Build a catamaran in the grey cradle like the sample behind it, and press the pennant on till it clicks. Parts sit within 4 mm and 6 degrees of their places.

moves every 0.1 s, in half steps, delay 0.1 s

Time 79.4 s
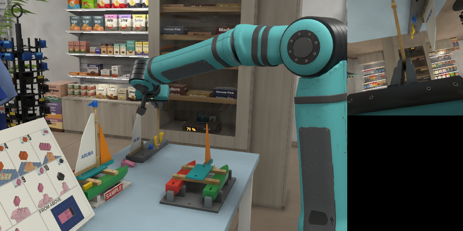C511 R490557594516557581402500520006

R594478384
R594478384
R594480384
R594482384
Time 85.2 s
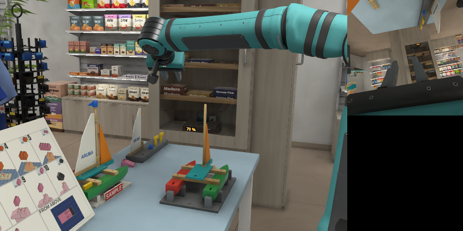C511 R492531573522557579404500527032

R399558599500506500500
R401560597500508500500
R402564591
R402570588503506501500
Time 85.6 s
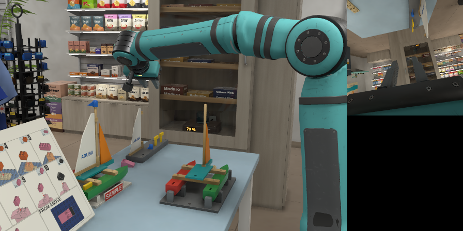C511 R473542591525558578405500531032

R407578584503504501500
R418586582501504502500
R448584582
R480572579500502500500
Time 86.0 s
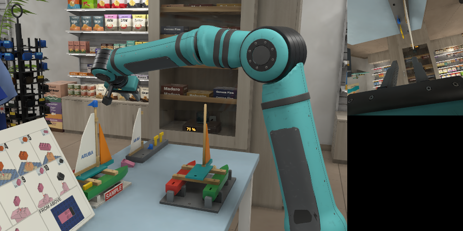C511 R458558606527558577406500534032

R503550562
R511532542
R507514520
hold
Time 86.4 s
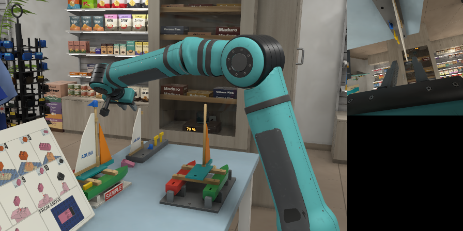C511 R459565616528558577406500534032

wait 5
R502496496
hold
hold
R506506511
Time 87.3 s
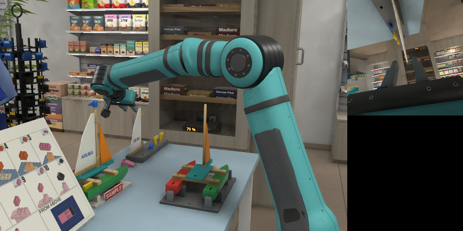C511 R459565616528557577406500534032

R512518526
R517530540
R520536547
R522536551
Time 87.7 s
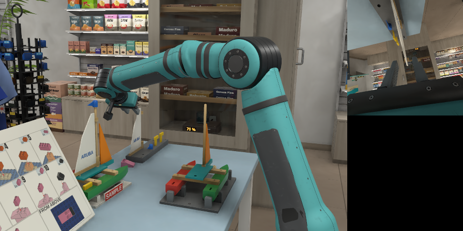C511 R461570622528558577406500534032

R522538553
R520534547
R517526540
R511516524
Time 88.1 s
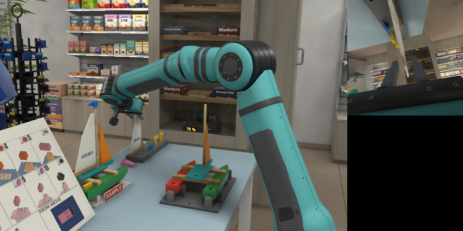C511 R465577631528558577406500534032

hold
hold
hold
R503496498502500499468
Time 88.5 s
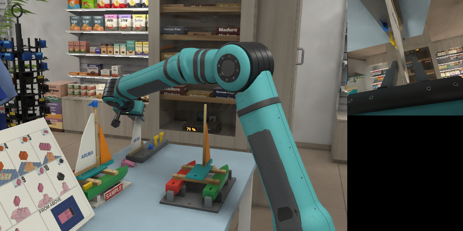C511 R465578633528557577406500534032

hold
hold
hold
R500490497
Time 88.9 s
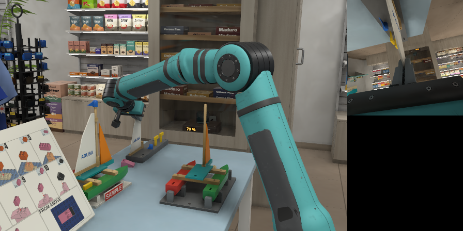C511 R465578633528557577406500534002

R500482497
R500470497
R503460498
R503456498
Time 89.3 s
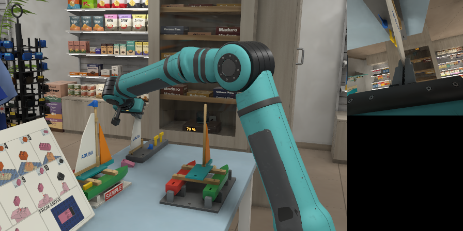C511 R465573633528557577406500534002

R502460499
R502470499
hold
hold
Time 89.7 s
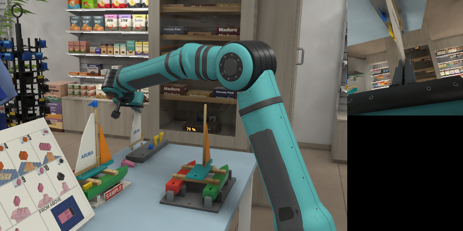C511 R465569633528557577406500534002

hold
R500496497
hold
R504490495
R506480491
R517464475
R531450452
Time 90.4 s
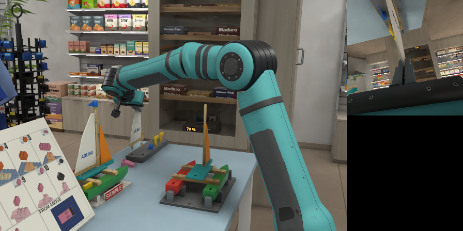C511 R466567631528557577406500534002

R550436423
R563428401
R571422390
R573420386
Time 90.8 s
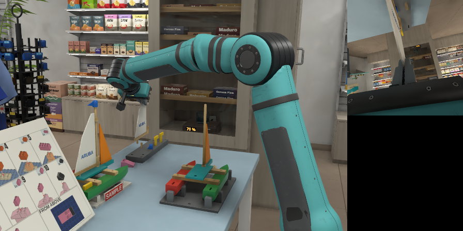C511 R476555616528556578406500534002

R573420386
R575422385
R574422385
R576422384
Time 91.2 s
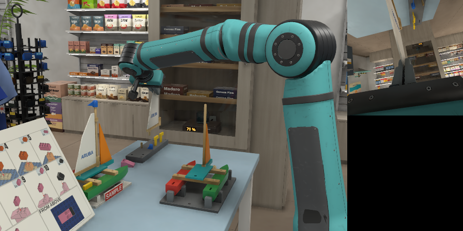C511 R487543598528557578406500534002

R574422385
R576424387
R574424385
R576424384
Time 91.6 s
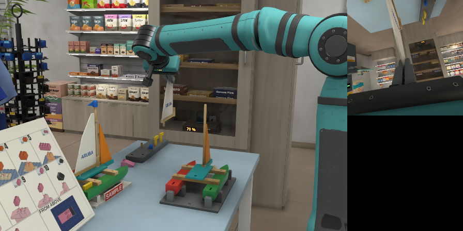C511 R502528576528557578406500534002

R576424384
R576426384
R572434389498502501500
R567444398
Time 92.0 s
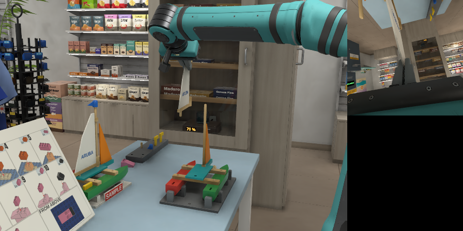C511 R514517558528557578406500534002

R553464421
R535490449
R516508475500500500500
hold
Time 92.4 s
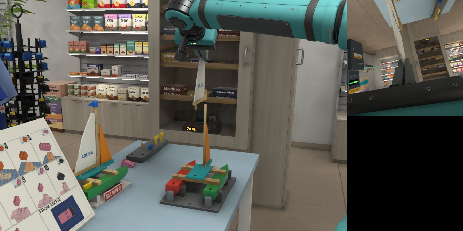C511 R522512544528557577406500534002

hold
hold
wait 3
R503500500
hold
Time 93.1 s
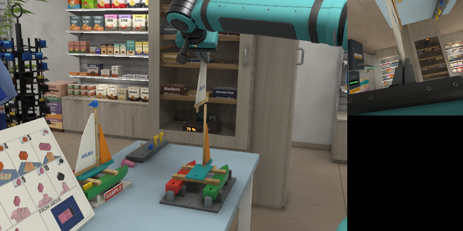C511 R522513544528557577406500534002

hold
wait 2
R502500499
R502504499
R502508499
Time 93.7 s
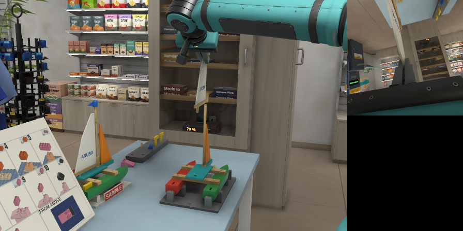C511 R522514544528557577406500534002

R502510499
R503510498
R503510498
R502510499
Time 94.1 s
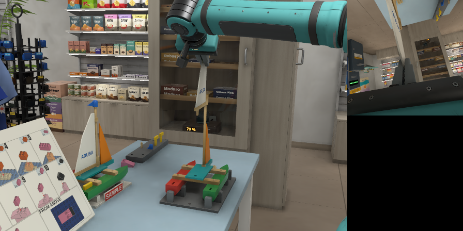C511 R522516544528557577406500534002

R502512499
R502512499
R502510499
R502506499
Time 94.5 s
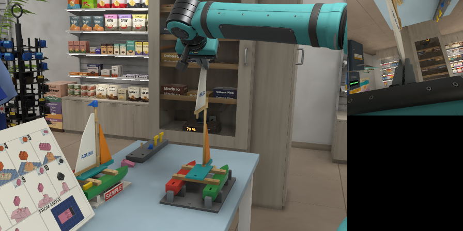C511 R522518544528557577406500534002

hold
hold
hold
hold
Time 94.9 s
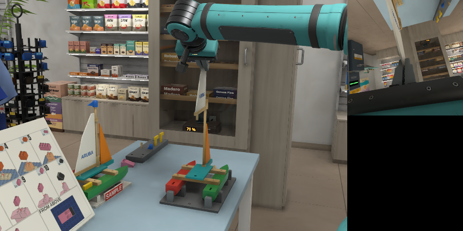C511 R522518544528557577406500534002

R503514500
R503534500
R502556499
R503570498
R502578499
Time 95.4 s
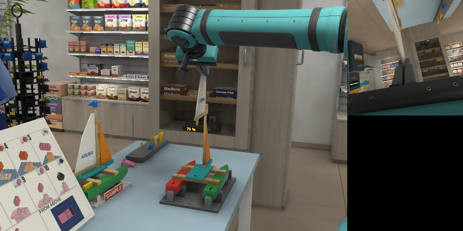C511 R522527544528557577406500534002

R502582499
R502582499
R502580499
R502570499
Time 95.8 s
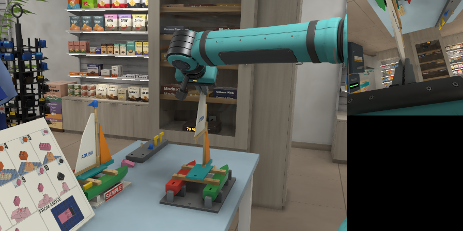C511 R522540545528557577406500534002

R502554499
R502530499
R502512499
hold
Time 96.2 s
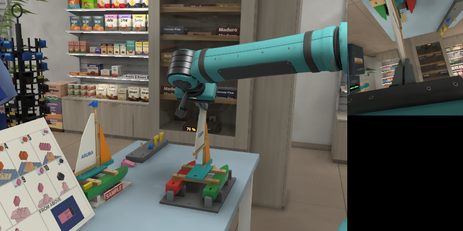C511 R522549545528557577406500534002

hold
R502498499
R502500499
R502504499
R503506500
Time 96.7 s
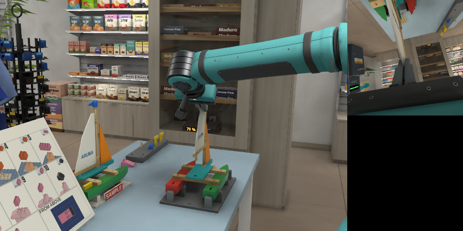C511 R522550544528557577406500534002

R503510500
R502510499
R502512499
R502512499
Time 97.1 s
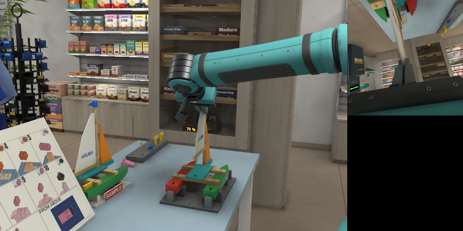C511 R522552545528557577406500534002

R502512499
R502510499
R502510499
R502510499
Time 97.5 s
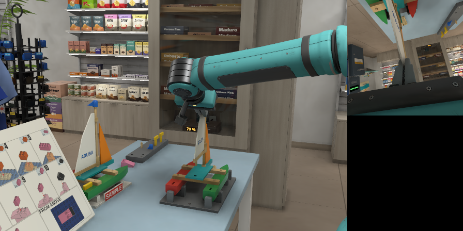C511 R522554545528557577406500534002

R502510499
R502510499
R502512499
R502512499
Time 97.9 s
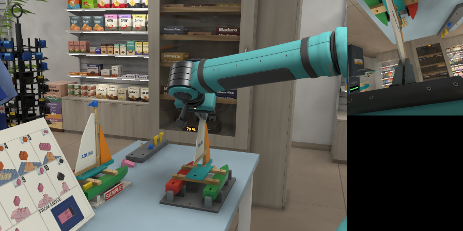C511 R522557545528557577406500534002

R502512499
R502510499
R502510499
R502510499
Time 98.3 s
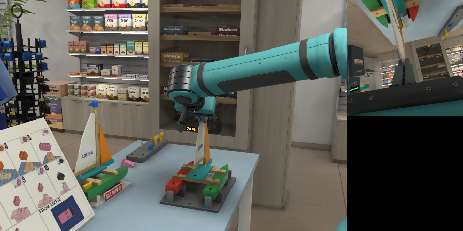C511 R522559545528557577406500534002

R503510500
R503506500
hold
R502500499
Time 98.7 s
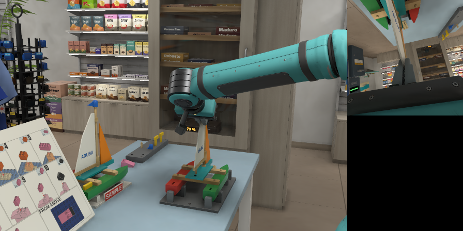C511 R522560545528557577406500534002

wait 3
R502500499
R502502499
R502506499
R502508499
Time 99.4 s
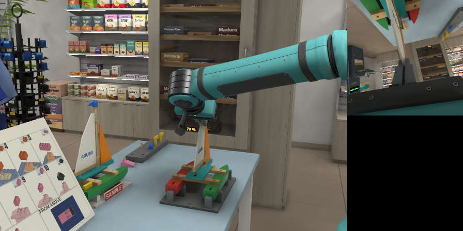C511 R522561545528557577406500534002

R502508499500498500500
R502508499
R502508499
R502508499
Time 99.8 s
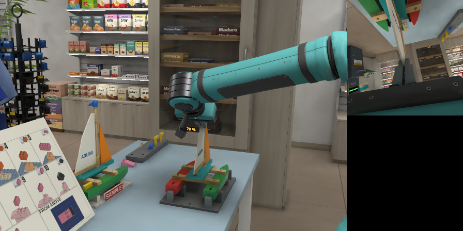C511 R522563545527557577406500533002

R502508499
R502508499
hold
hold
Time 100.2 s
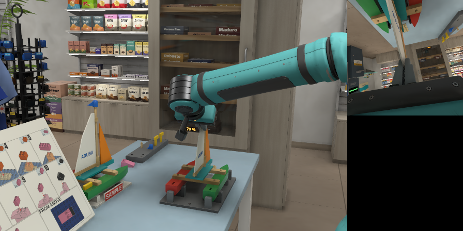C511 R522565545527557577406500533002

hold
R503498500500500500517
hold
hold
hold
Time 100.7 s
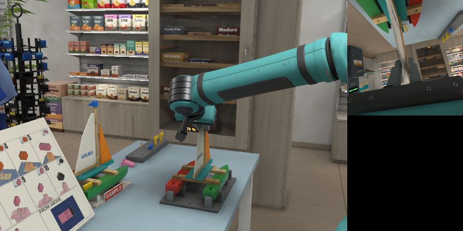C511 R522565545527557578406500533019

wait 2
R499490488
R492480476
R482462451
R470450442
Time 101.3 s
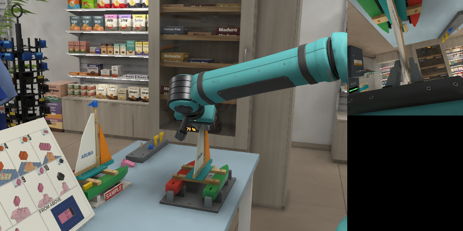C511 R521563542527557578406500533019

R451456484
R433476544
R428504602
R436522629
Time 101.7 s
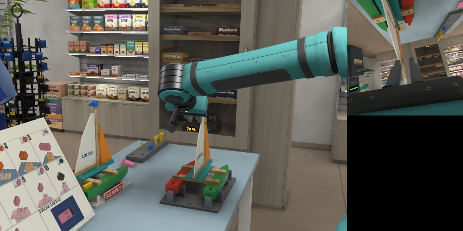C511 R512557542527557578406500533019

R449532639
R454536643
R457540644
R457540644501500502511
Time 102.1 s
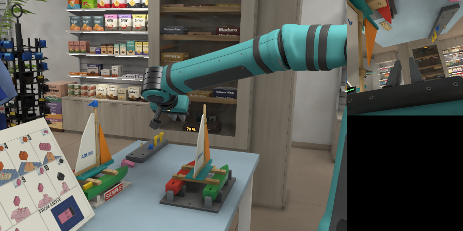C511 R501564570528557577406500534019

R457542644
R457540644
R459542643
R459542643
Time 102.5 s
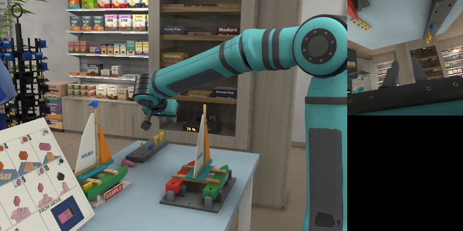C511 R494570592528558577406500534030

R458542641
R459542643
R460544641
R461546639
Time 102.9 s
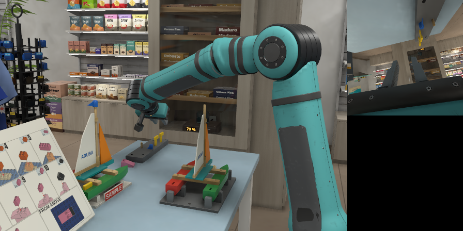C511 R485580621528558577406500534030

R467546627
R475544608
R489538576
R498530544
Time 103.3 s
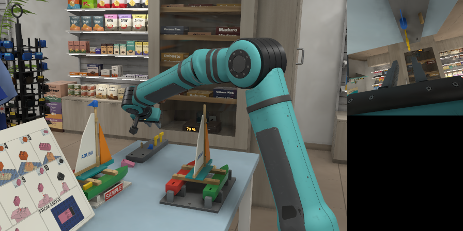C511 R480588640528558577406500534030

R500518517
R501506504500502500500
R502500499500502500500
hold
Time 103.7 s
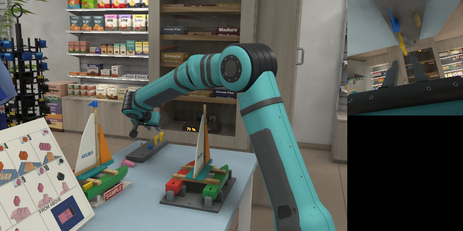C511 R480591644528558577406500534030

hold
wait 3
R500494497
hold
hold
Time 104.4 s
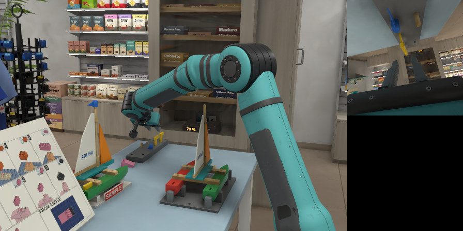C511 R480591644528558577406500535030

hold
R504508502
R506520508
R508534517
R510538520
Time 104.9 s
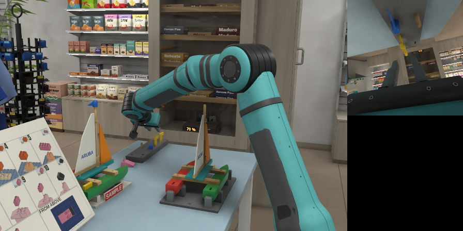C511 R480594645528558577406500535030

R509536518
R508530514
R503518508
R502508503
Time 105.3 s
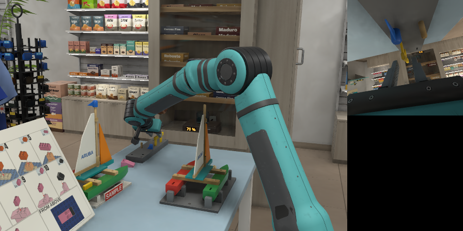C511 R482601649528558577406500535030

hold
hold
R500496497502500499470
hold
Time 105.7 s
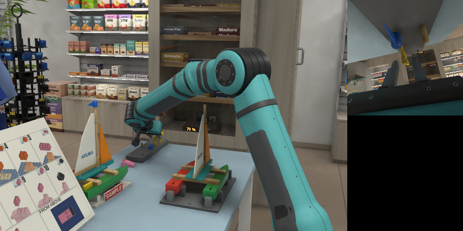C511 R482601649529557577406500535011

hold
hold
R502492499
R502482499
R503470498
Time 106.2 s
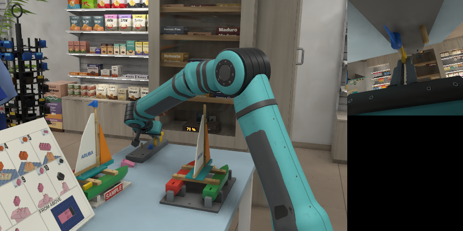C511 R482600649529557577406500535007

R503458498
R502456499
R502460499
R500472497
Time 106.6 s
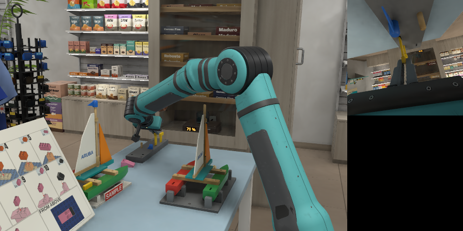C511 R482594649529557577406500535007

R500482497
hold
hold
hold
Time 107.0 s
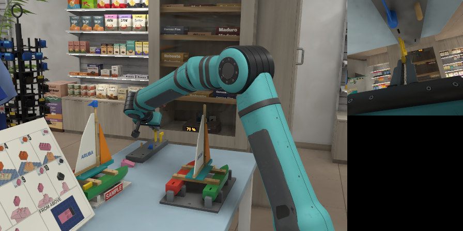C511 R482592649529557577406500535007

R502486493
R504474485
R507464457
R512462423
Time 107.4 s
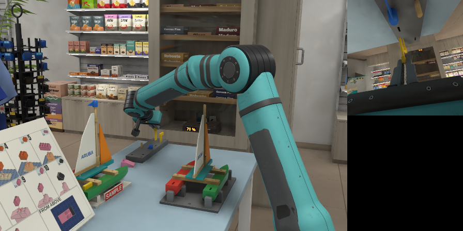C511 R482588644529557577406500535007

R518464388
R523464368
R524468356
R524472352
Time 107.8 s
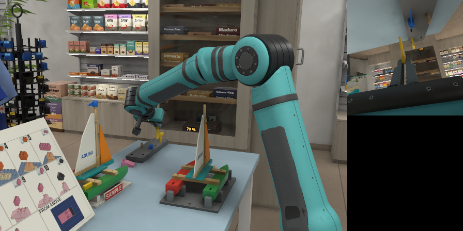C511 R486582621528556578406500534007

R523476350
R523476350497500500500
R523478350
R526480351
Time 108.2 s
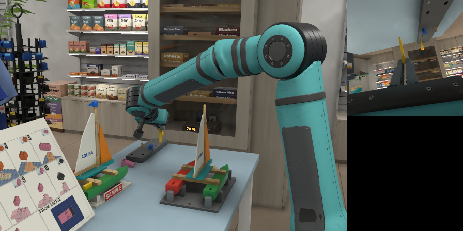C511 R489579595528557577406500534007

R525482349
R525482349
R523484350
R525488349
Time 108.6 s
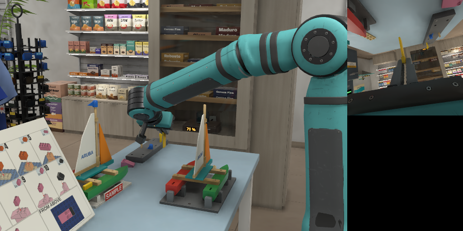C511 R494576569528557577406500534007

R525492349
R524498348
R523510350
R522522356
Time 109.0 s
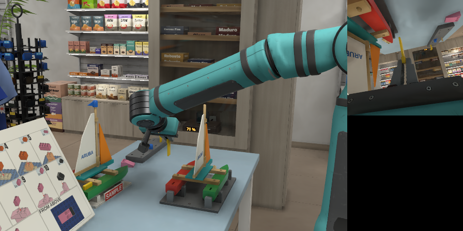C511 R497576545528557577406500534007

R520534373
R517542395
R511544434497500500500
R506538468
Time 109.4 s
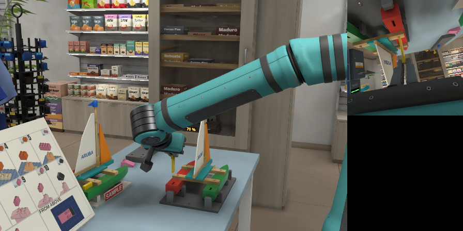C511 R500584525528557577406500534007

R503524490
R500510497
hold
hold
